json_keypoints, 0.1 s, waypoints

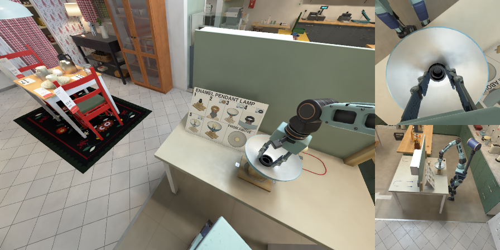R 423 154 160, -1 2 -100, -1 100 2, 49. Base. Head 48 47. Camera -27 193 670, 46 51 -73, 74 -67 0
{"arm": {"points": [423.9, 151.8, 279.8, 423.3, 119.3, 159.2, 422.5, 188.6, 160.4]}, "base": [0.0, 0.0, 0.000], "head": [0.837, 0.821]}

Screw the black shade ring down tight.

{"arm": {"points": [422.3, 154.0, 278.9, 399.1, 135.8, 158.7, 445.1, 175.3, 159.2]}, "base": [-0.2, 0.1, 0.000], "head": [0.835, 0.821]}
